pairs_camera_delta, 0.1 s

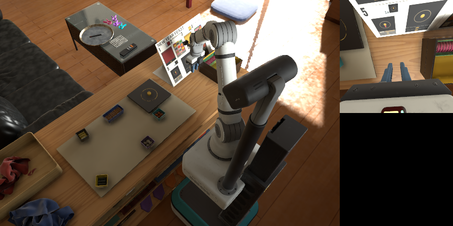R 145 -263 1607, 0 58 82, 69 -59 42, 21. Base. Camera 1308, 0 -59 -81

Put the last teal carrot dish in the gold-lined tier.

position x=-36 y=+35 z=-25 rotation rx=-0.3 ry=-0.2 rz=+0.1 | base forward=+0 left=+0 turn_left=+0.0
